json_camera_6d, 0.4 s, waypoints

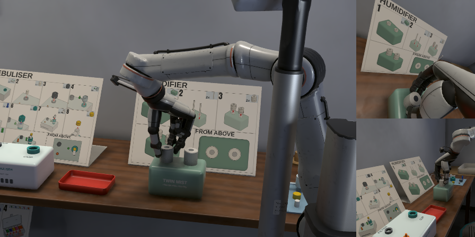R -35 86 1519, -5 95 32, 69 -20 70, 36, tips 20 36 177, 34 92 178, 8 94 179, -15 61 79, -31 60 72. Camera 688, 5 -95 -31
{"arm": {"position": [-0.035, 0.086, 1.519], "rotation": [-0.724, -0.252, 0.642, 0.688, -0.197, 0.698], "gripper": 0.036, "thumb": [0.020, 0.036, 0.177], "index": [0.034, 0.092, 0.178], "middle": [0.008, 0.094, 0.179], "ring": [-0.015, 0.061, 0.079], "little": [-0.031, 0.060, 0.072]}}

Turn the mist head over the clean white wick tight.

{"arm": {"position": [-0.035, 0.077, 1.516], "rotation": [-0.833, -0.206, 0.513, 0.551, -0.239, 0.799], "gripper": 0.046, "thumb": [0.021, 0.033, 0.177], "index": [0.034, 0.099, 0.178], "middle": [0.008, 0.101, 0.178], "ring": [-0.015, 0.059, 0.086], "little": [-0.031, 0.057, 0.078]}}
